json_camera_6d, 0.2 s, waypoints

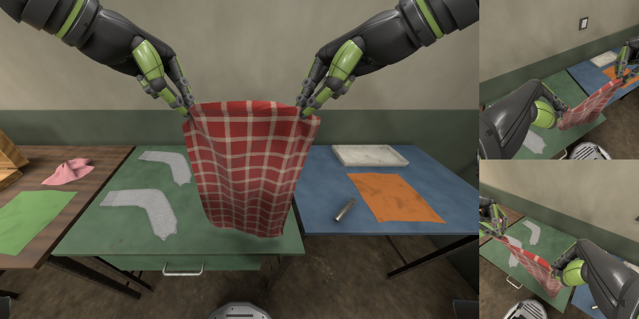R 109 -87 270, -46 77 45, -18 -58 80, 0, tips 15 38 125, 23 49 125, 7 48 126, -10 43 56, -22 41 51. L -88 -88 271, 46 76 46, -16 58 -80, 0, tips 12 -41 122, 24 -46 124, 6 -56 123, -10 -43 56, -22 -42 50. Base. Head 0 41. Camera 1411, 0 -75 -66
{"right": {"position": [0.109, -0.087, 0.270], "rotation": [-0.870, -0.284, -0.404, -0.182, -0.576, 0.797], "gripper": 0.000, "thumb": [0.015, 0.038, 0.125], "index": [0.023, 0.049, 0.125], "middle": [0.007, 0.048, 0.126], "ring": [-0.010, 0.043, 0.056], "little": [-0.022, 0.041, 0.051]}, "left": {"position": [-0.088, -0.088, 0.271], "rotation": [0.870, -0.294, -0.394, -0.163, 0.584, -0.795], "gripper": 0.000, "thumb": [0.012, -0.041, 0.122], "index": [0.024, -0.046, 0.124], "middle": [0.006, -0.056, 0.123], "ring": [-0.010, -0.043, 0.056], "little": [-0.022, -0.042, 0.050]}, "base": [0.000, 0.000, 0.000], "head": [0.000, 0.715]}

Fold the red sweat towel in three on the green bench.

{"right": {"position": [0.109, -0.087, 0.270], "rotation": [-0.870, -0.284, -0.404, -0.182, -0.576, 0.797], "gripper": 0.000, "thumb": [0.017, 0.056, 0.119], "index": [0.021, 0.040, 0.122], "middle": [0.006, 0.041, 0.122], "ring": [-0.010, 0.043, 0.056], "little": [-0.021, 0.041, 0.052]}, "left": {"position": [-0.089, -0.088, 0.271], "rotation": [0.870, -0.294, -0.395, -0.163, 0.584, -0.795], "gripper": 0.000, "thumb": [0.016, -0.049, 0.120], "index": [0.021, -0.039, 0.121], "middle": [0.006, -0.055, 0.122], "ring": [-0.011, -0.043, 0.056], "little": [-0.021, -0.042, 0.051]}, "base": [0.000, 0.000, 0.000], "head": [0.000, 0.715]}
